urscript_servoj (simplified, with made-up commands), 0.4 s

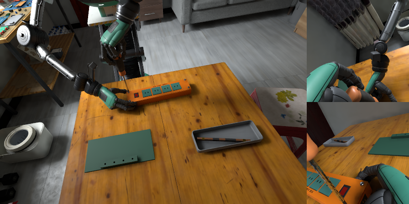R joints 40 35 -66 85 103 -19 4, 475 31 705, -24 80 -55, 96 28 -1, 68, tips 15 7 125, 24 91 125, 6 90 125, -10 43 56, -22 42 51. L joints 116 46 -115 118 90 -36 5, 449 26 902, 3 0 -100, -40 91 -2, 24, tips 16 -27 124, 23 -65 125, 6 -67 126, -10 -43 56, -21 -38 54. Torso joints 218. Base. Camera 969 127 1237, -64 1 -77, 13 99 -10
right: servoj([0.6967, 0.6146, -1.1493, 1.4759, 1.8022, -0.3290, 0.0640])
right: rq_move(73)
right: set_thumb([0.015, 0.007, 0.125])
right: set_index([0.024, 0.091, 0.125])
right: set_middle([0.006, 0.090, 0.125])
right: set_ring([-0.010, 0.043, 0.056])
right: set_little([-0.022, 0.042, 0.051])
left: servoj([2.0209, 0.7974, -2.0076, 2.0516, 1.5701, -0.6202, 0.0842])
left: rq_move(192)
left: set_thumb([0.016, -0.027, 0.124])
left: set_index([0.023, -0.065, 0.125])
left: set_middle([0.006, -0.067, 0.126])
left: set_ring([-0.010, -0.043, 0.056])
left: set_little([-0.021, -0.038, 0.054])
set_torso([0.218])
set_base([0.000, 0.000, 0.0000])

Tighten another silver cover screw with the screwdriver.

right: servoj([0.6970, 0.6141, -1.1483, 1.4748, 1.8039, -0.3327, 0.0610])
right: rq_move(112)
right: set_thumb([0.017, 0.036, 0.121])
right: set_index([0.023, 0.076, 0.125])
right: set_middle([0.006, 0.075, 0.123])
right: set_little([-0.021, 0.042, 0.051])
left: servoj([2.0287, 0.6991, -1.9868, 2.1942, 0.9689, -0.9734, 1.2317])
left: rq_move(232)
left: set_thumb([0.017, -0.054, 0.115])
left: set_index([0.022, -0.054, 0.121])
left: set_middle([0.006, -0.052, 0.120])
left: set_ring([-0.011, -0.043, 0.055])
left: set_little([-0.020, -0.038, 0.054])
set_base([0.000, 0.000, 0.0001])
